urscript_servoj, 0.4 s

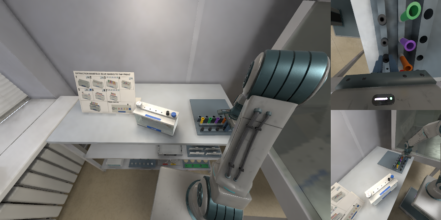R joints 2 21 -22 122 12 39 49, 446 -143 51, 0 0 -100, 99 17 0, 17. Torso joints 480. Base. Camera 2 164 641, 67 12 -74, 17 -98 0
servoj([0.0310, 0.3692, -0.3769, 2.1235, 0.2065, 0.6844, 0.8519])
rq_move(216)
set_torso([0.480])
set_base([0.000, 0.000, 0.0000])

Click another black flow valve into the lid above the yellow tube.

servoj([-0.0109, 0.2988, -0.3997, 2.0990, 0.1598, 0.7739, 0.9098])
rq_move(255)
set_base([0.000, 0.000, 0.0002])
